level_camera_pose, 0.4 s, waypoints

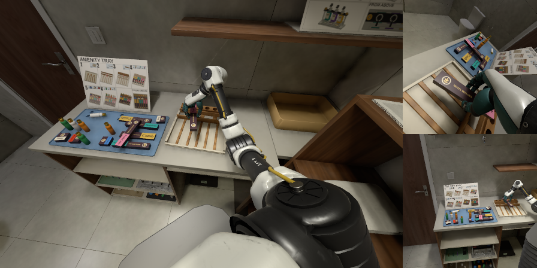R -31 461 525, 0 100 0, -100 0 -8, 30, tips 16 24 124, 22 70 127, 3 69 127, -10 40 66, -22 39 60. Base. Head -32 47. Camera 579, 2 76 65, 100 -2 0
R492615381500600500400500492030t500500500i500500500m500500500r500500500l500500500 B500500500 E500500

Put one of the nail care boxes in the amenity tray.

R492615381500600500400500492015t499506499i500498500m500496498l500500501 B474523387
